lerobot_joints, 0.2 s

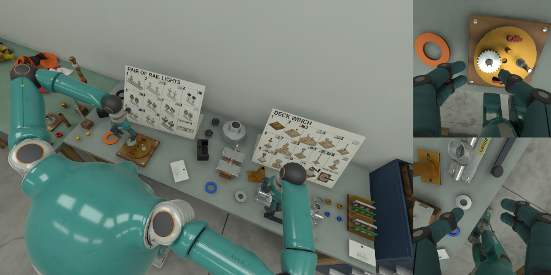R joints 129 128 -114 118 -81 92 -19, 284 -509 177, 1 1 -100, -85 -53 -1, 54, tips 0 -36 145, 12 35 146, -12 35 146. L joints 100 71 -86 133 -88 77 -5, 345 178 100, 2 3 -100, 4 -100 -3, 47, tips 0 33 146, 12 -32 147, -12 -30 146. Torso joints 468. Base. Camera -61 -318 954, 54 14 -83, 36 -93 9
{"right_j1.pos": 129.3, "right_j2.pos": 128.1, "right_j3.pos": -113.8, "right_j4.pos": 117.6, "right_j5.pos": -80.7, "right_j6.pos": 92.1, "right_j7.pos": -18.6, "right_grip.pos": 43, "right_thumb_x.pos": 0.0, "right_thumb_y.pos": -36.0, "right_thumb_z.pos": 145.4, "right_index_x.pos": 11.5, "right_index_y.pos": 34.8, "right_index_z.pos": 146.3, "right_middle_x.pos": -11.5, "right_middle_y.pos": 35.0, "right_middle_z.pos": 146.3, "left_j1.pos": 99.9, "left_j2.pos": 70.7, "left_j3.pos": -85.7, "left_j4.pos": 132.8, "left_j5.pos": -88.1, "left_j6.pos": 77.5, "left_j7.pos": -4.5, "left_grip.pos": 37, "left_thumb_x.pos": 0.0, "left_thumb_y.pos": 32.7, "left_thumb_z.pos": 145.8, "left_index_x.pos": 11.5, "left_index_y.pos": -31.9, "left_index_z.pos": 147.0, "left_middle_x.pos": -11.5, "left_middle_y.pos": -30.3, "left_middle_z.pos": 146.4, "t1.pos": 467.7, "forward.pos": 0.0, "left.pos": 0.0, "turn_left.pos": 0.0}

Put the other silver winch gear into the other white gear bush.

{"right_j1.pos": 128.0, "right_j2.pos": 129.0, "right_j3.pos": -114.8, "right_j4.pos": 115.7, "right_j5.pos": -82.4, "right_j6.pos": 90.8, "right_j7.pos": -16.6, "right_grip.pos": 43, "right_thumb_x.pos": 0.0, "right_thumb_y.pos": -36.2, "right_thumb_z.pos": 145.3, "right_index_x.pos": 11.5, "right_index_y.pos": 35.1, "right_index_z.pos": 146.1, "right_middle_x.pos": -11.5, "right_middle_y.pos": 35.6, "right_middle_z.pos": 146.2, "left_j1.pos": 101.6, "left_j2.pos": 73.1, "left_j3.pos": -84.6, "left_j4.pos": 133.2, "left_j5.pos": -85.0, "left_j6.pos": 78.7, "left_j7.pos": -4.9, "left_grip.pos": 39, "left_thumb_x.pos": 0.0, "left_thumb_y.pos": 33.8, "left_thumb_z.pos": 145.8, "left_index_x.pos": 11.5, "left_index_y.pos": -32.1, "left_index_z.pos": 147.0, "left_middle_x.pos": -11.5, "left_middle_y.pos": -31.4, "left_middle_z.pos": 146.3, "t1.pos": 467.3, "forward.pos": 0.1, "left.pos": 0.0, "turn_left.pos": 0.0}
